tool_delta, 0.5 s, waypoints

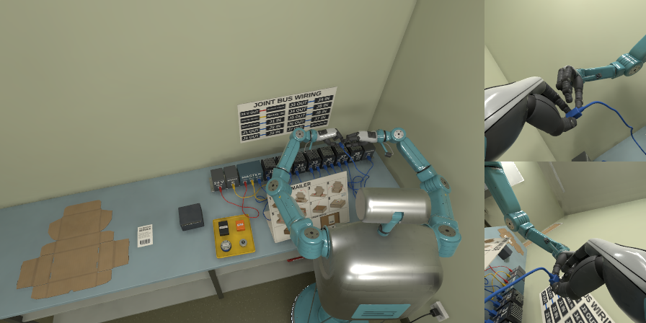R 449 1105 989, -72 67 20, -69 -71 -11, 14, tips 15 26 124, 15 67 125, 7 44 74. L 425 1116 1006, 72 70 0, -69 71 -15, 3, tips 15 -33 124, 16 -56 125, 7 -45 63. Base. Camera 1492, -4 78 63, 100 5 0

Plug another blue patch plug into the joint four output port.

R501501519500500500501t500499500i500500500m500500499 L500500500500500500497t503482494i503517493m500500500 B500500500
